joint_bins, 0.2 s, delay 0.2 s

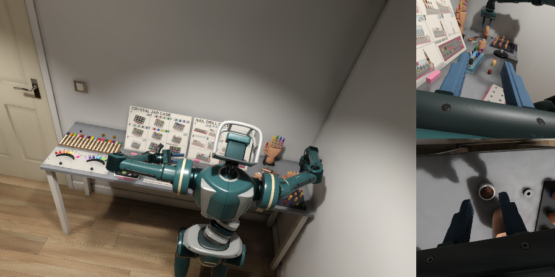R joints 96 59 -115 51 -78 76 -109, 510 -567 65, 1 -5 -100, -99 -17 0, 35. L joints 34 98 -69 119 14 56 50, 329 242 187, 26 -97 0, -97 -26 1, 44. Torso joints 335. Base. Camera -912 162 1369, 78 -3 -63, 9 -98 16

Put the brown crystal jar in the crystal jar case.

127 127 128 126 129 127 127 82 128 128 128 128 128 128 128 101 128 128 128 128
